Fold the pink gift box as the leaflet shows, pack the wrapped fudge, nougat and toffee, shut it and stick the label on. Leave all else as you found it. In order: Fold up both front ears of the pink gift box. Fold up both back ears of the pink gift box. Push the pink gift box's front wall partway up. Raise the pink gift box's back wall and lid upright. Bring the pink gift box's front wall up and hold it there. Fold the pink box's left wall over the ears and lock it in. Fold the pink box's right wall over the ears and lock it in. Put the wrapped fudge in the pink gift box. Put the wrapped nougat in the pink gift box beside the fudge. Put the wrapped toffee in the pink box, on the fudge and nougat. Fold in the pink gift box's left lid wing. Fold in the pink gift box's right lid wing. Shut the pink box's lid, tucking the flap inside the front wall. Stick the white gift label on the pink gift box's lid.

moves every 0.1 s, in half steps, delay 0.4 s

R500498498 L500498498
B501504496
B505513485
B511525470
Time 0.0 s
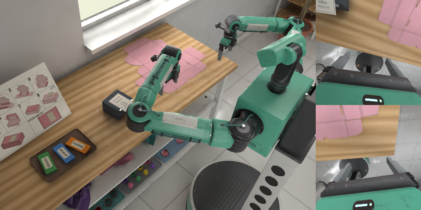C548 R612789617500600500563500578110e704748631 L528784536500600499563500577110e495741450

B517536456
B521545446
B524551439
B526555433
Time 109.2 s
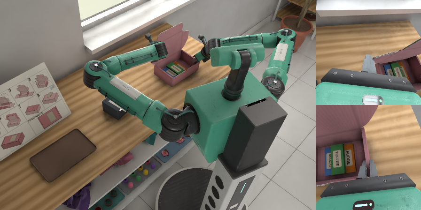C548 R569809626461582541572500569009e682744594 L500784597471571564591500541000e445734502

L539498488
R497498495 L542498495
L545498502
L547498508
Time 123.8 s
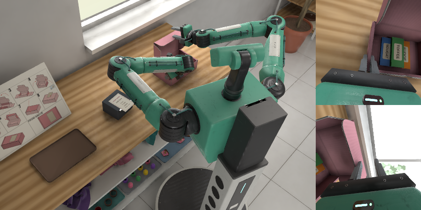C548 R534761627433534566476406524039e662726598 L530811586460582540571500571009e468748528

R524542477467500466500 L508478490498500500500
R521534478473500472495 L516456481497500495500
R521528480480500477500e477502503 L529436463492500490500
R518528482483500482494e483502502 L530426445487500487500
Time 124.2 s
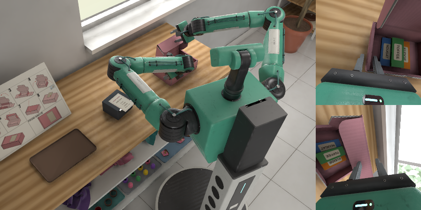C548 R536768625451572549449431550043e655713595 L529811586460582541571500571030e468747528

R516526481488502487500 L507440430482500482500
R516526483492500490500 L478460422480498481496
R514526483495500495500 L462476430483498484500e440498446
R516528483497500497500 L464486449488500489500e451498452
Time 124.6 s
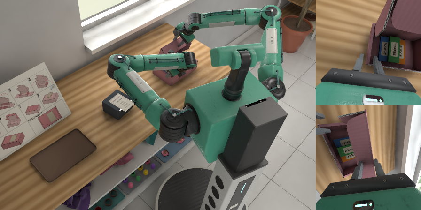C548 R540775621467589532437454562034e650712595 L533803582463585538571500570030e467744528

R518532482500500500500 L478494471
R518534483505500503490
R511526488503500503497
hold
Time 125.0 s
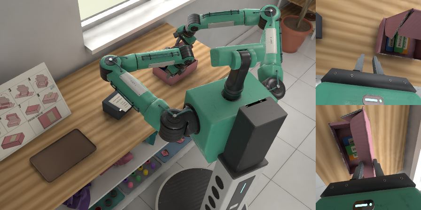C548 R544779617473593526434463565031e650712595 L531793567474593527571500571026e458741519

R500504498500500498506
hold
R500500500500500500497
hold
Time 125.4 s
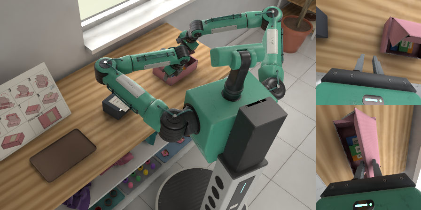C548 R547785614472592528435461565025e653714596 L528792563476594524571500571026e455741516

hold
R500502498502500500496
R500502498500500500509
hold
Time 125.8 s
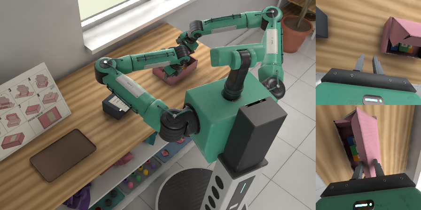C548 R547785614472592527434461565032e653714596 L528792563476594524571500571026e455741516

hold
L500498498500500498500
hold
R505510497507500504500
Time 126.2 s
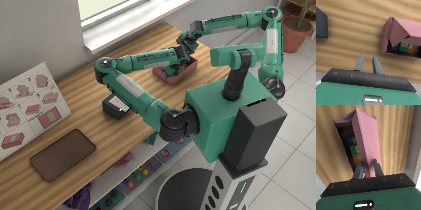C548 R547785614472592528435461565031e653714596 L528792563476594524571500571026e455741516

R516526493514500511500
R521540490520500519500
R519544490522500523500e538526502
R515540487522498521496
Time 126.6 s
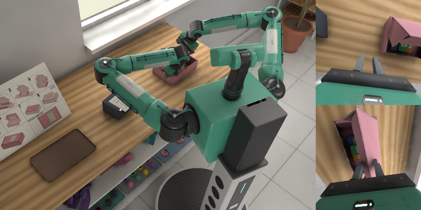C548 R547785614472592527434461565031e653714596 L528792563476594524571500571026e455741516

R514540485520500519490
R509530486505500505500
R506518491485500484507
R503504497483500484500
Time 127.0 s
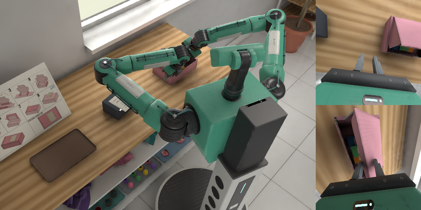C548 R550792612461584538440446559032e660718596 L528792563476594524571500571026e455741516

R500500498493500492500
L500500498
hold
R500498498498500500497 L500498498
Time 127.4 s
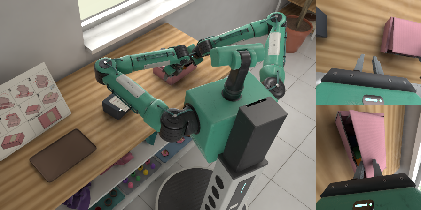C548 R553798610459581541442442557026e662721597 L528792563476594524571500571026e455741516

R501498496495500495500
R505500495487500487504
R510502490473500474500
R511502486467500466512
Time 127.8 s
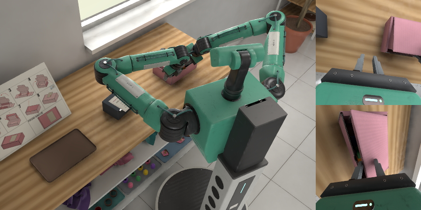C548 R552798610461584539440445559034e661720597 L528792563476594524571500571026e455741516

R512504484467500466500
R512508484470500469512
R509514488475498474500e457506507
R504518491480498479500
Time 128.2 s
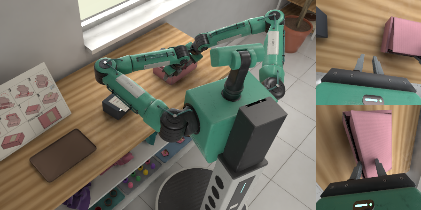C548 R554799609470591529435459564040e658718596 L528792563476594524571500571026e455741516

R503524495485500484500
R501522496492502490500
R500512498497500495500
hold
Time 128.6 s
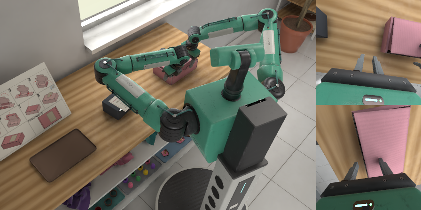C548 R556800607492599508429489569063e649718598 L528792563476594524571500571026e455741516

hold
hold
R498472500 L486490519495500495500
R497444493503500503500 L470482543490498490500
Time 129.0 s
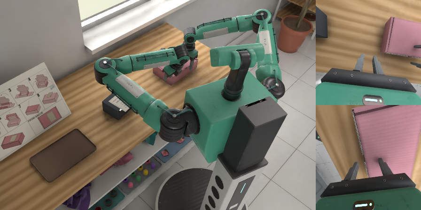C548 R556804607500600501429499570062e644720599 L528792563476594524571500571026e455741516

R498440461525500524500e547456482 L453472563485498484500
R503454423547500545500e575450474 L447466574482498482500
R502464406552498554500e562448469 L455464574482498480500
R496472407550496554500e533464479 L463468576482498480500
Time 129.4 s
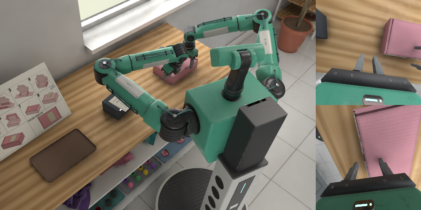C548 R556801607500600500428499570062e645720598 L526791567479595522570500571026e454741515

R475478410543494548500e490494500 L478472581485498484500
R437482413533488544500e439520517 L504476595488500489500
R409488410525484536500e398532527 L533480601493500494500
R397494402518480531500e369536520 L563486598498500498500
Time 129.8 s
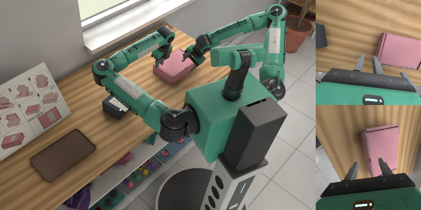C548 R556792591469590532435455562062e657709593 L516784582492599508569500572026e453742514

R400498394515478526500e361538508 L579490587
R410498388513478525500e363542499 L586490582
R421498386513480525500e365544489 L582492575
R432498389513480523500e374542478 L567494560
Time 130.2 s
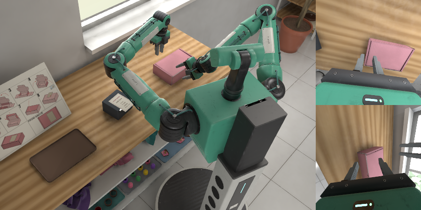C548 R542789572441567545448426543062e645711595 L518780603500600499569500573026e465740525

R428500388515478524500e374544468 L546496541
R418500396513478523500e382542458 L519496516
R410500396513478523500e388542451 L506498501
R408500398513478523500e396540442
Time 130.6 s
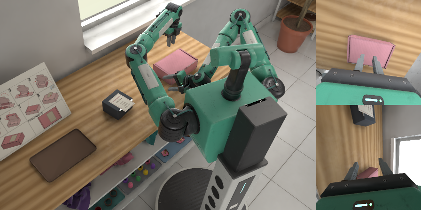C548 R523789548424551541457414528062e615719595 L535779621501600499569500573026e488738539

R413504420512482521500e417532447
R423514460508490512500
R446516492503496505500
R475508503
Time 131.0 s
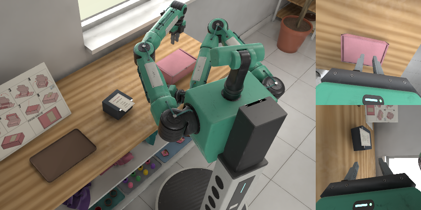C548 R506789525411533532470406513062e588727585 L539778625500600500569500573026e497737543

hold
hold
hold
hold
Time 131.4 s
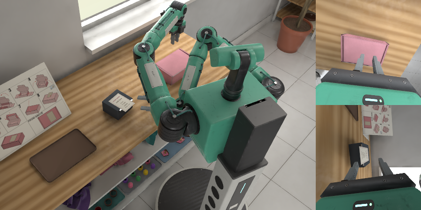C548 R492792517407524527477403507062e574734576 L539778625500600500569500573026e497737543

R502500500
R504500501 L504500499
hold
R502498500
hold
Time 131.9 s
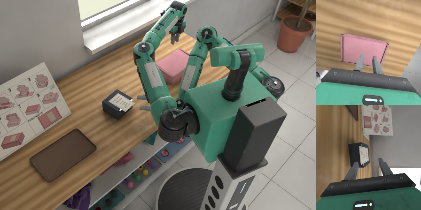C548 R491792517407524527477403507062e575734577 L539778625500600500569500573026e497737543

hold
R484524500503500507500e498556508
R467550503505500515466e497608514
R451552510505500515500e505622513
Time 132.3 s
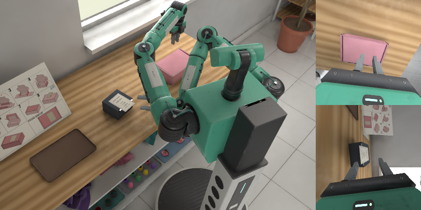C548 R491792518407524527477403507062e575734577 L539779625500600500569500573026e497737543

R446536513504500511500e505586505
R457518511e502542500
R472502504e498510498
R488502499e500504500
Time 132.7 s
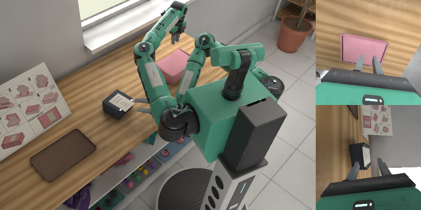C548 R486799519405517527483401505046e574745578 L539778625500600500569500573026e497737543

R498498502e502496502
Re502494502
hold
L502496498
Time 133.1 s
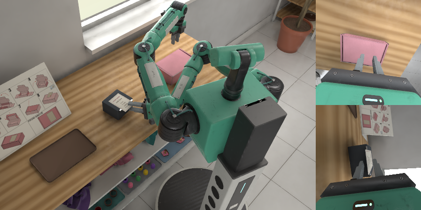C548 R478803521405514527487401504028e574757578 L539778625500600500569500573026e497737543

R500498498500500500472
hold
hold
hold
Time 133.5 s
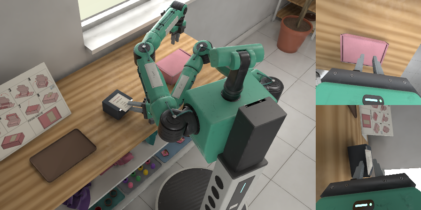C548 R478802521405514527487401504028e574756578 L539779625500600500569500573026e497737543

hold
hold
R522480493
R546456488
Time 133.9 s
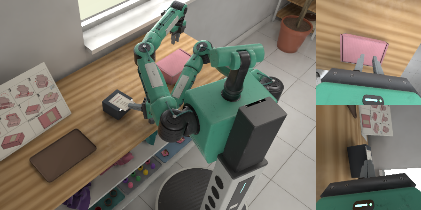C548 R478802521405513527487401504000e574756578 L539778625500600500569500573026e497737543

R569428495
R579418511e548442535
R581440549500502500500e576444554
R579472587500504500500e605464564
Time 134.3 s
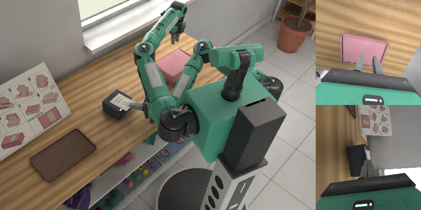C548 R480799520405514527487401504000e574756578 L539779625500600500569500573026e497737543

R578492609500506500500e625474566
R576496613500506500500e633476558
R574496608500506500500e639476549
R574498608e646478536
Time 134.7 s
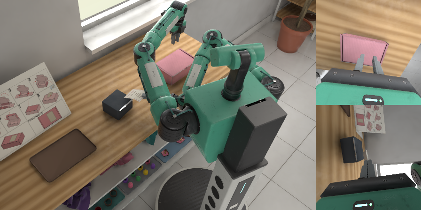C548 R497786527405514528486401504000e585745586 L539778625500600500569500573026e497737543

R574498608502504500500e648484524
R574498610500506500500e650484515
R572500610500506500500e645490501
R574498610500506500500e645490491
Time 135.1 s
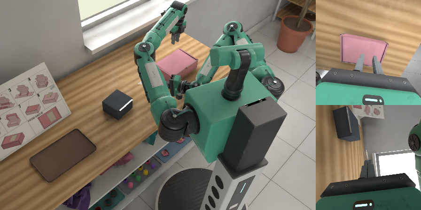C548 R513786551406514532487401505000e613740599 L540779625500600500569500573026e497737543

R574500610500506500500e641498482
R573498608500506500500e643522474 L499498496
R571500608e631534465 L498508498
R569498605500504500500 L498516500
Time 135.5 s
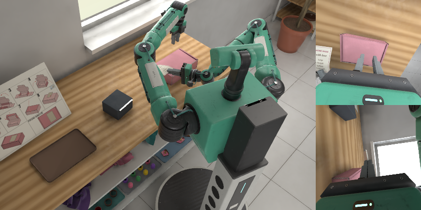C548 R529786576407514535487401505000e645736602 L540779625500600500569500573026e497737543

R559498587500504500500 L497520497500502500500
R543498565500504500500 L497516497
R521498533 L497508497
R506498510
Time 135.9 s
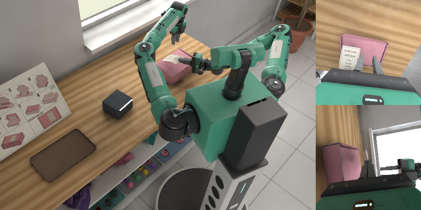C548 R545786600409514538487401506000e675739597 L540780625500600500569500573026e497737543

hold
hold
hold
hold
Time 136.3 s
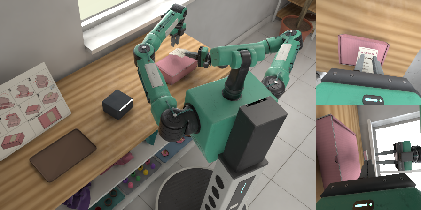C548 R553786612409514540488401506000e689742591 L540783625500600500570500572026e497739543

R497496495 L499498496
L497498495
R497498495
R499498496
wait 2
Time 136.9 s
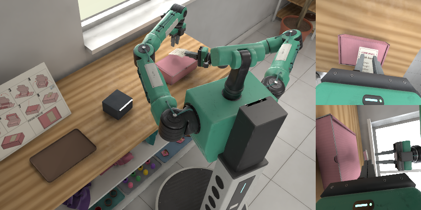C548 R553785612410514540488401506000e689742591 L539783625500600500570500572026e497739543

R501516496 L498516498
R503536495502502500500e490524506 L497536497
R503546497 L497550497
R501544496 L498548498
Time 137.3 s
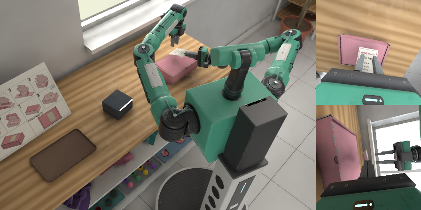C548 R553785612410514540488401506000e689742591 L539783625500600500569500572026e496739543

R504538493 L498548498
R506532491 L498546498
R504522493 L499544496
R501512494 L501536496
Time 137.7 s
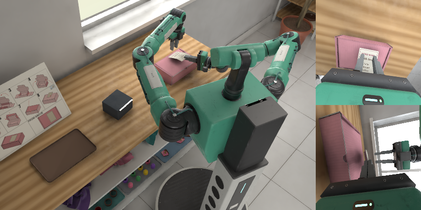C548 R554792612410513541488401506000e688746592 L539790625500600500569500572026e495743543

R499506496 L499528496e503512503
L498522498
L498514498
L501510496
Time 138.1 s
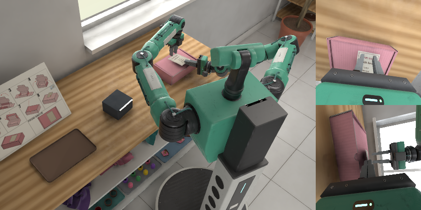C548 R555800611410513541488401506000e688751592 L539801625500600500569500572026e495749543

L501510496
R500498498500500498500
hold
hold
